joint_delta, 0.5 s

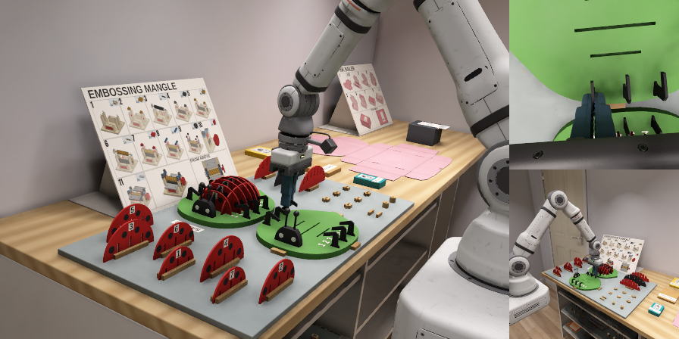R joints 16 33 114 0 33 -16, 524 -130 59, -1 0 -100, -2 100 0, 2. Torso joints 540. Base. Camera -6 884 459, 50 -82 -28, -83 -54 10

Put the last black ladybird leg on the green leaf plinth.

R500515500500485500498 B500500500
